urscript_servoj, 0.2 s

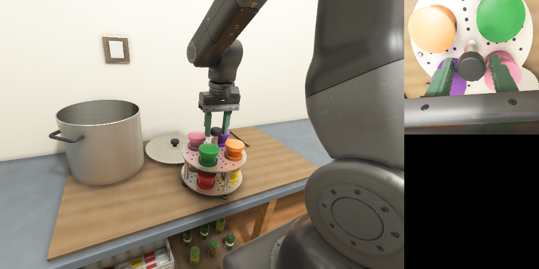R joints -6 28 104 0 48 -166, 456 -25 196, 0 0 -100, 13 99 0, 46. Torso joints 515. Base. Camera 9 272 451, 78 -43 -45, -46 -89 7
servoj([-0.1047, 0.4891, 1.8188, -0.0055, 0.8358, -2.9046])
rq_move(148)
set_torso([0.515])
set_base([0.000, 0.000, 0.0000])

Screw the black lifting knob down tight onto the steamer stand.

servoj([-0.1008, 0.4890, 1.8176, 0.0046, 0.8337, -2.9036])
rq_move(206)
